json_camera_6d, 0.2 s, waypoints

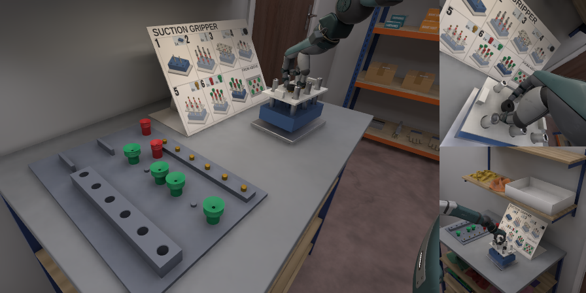R 203 -173 709, -4 84 54, -48 -49 73, 17, tips 15 25 125, 17 67 125, 6 45 70. Base. Camera 365, 5 -84 -54
{"arm": {"position": [0.203, -0.173, 0.709], "rotation": [-0.877, 0.225, -0.425, -0.478, -0.491, 0.728], "gripper": 0.017, "thumb": [0.015, 0.025, 0.125], "index": [0.017, 0.067, 0.125], "middle": [0.006, 0.045, 0.070]}, "base": [0.000, 0.000, 0.000]}

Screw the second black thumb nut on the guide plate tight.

{"arm": {"position": [0.203, -0.173, 0.710], "rotation": [-0.877, 0.224, -0.425, -0.478, -0.491, 0.728], "gripper": 0.011, "thumb": [0.001, 0.030, 0.125], "index": [0.030, 0.063, 0.125], "middle": [0.006, 0.045, 0.069]}, "base": [0.000, 0.000, 0.000]}
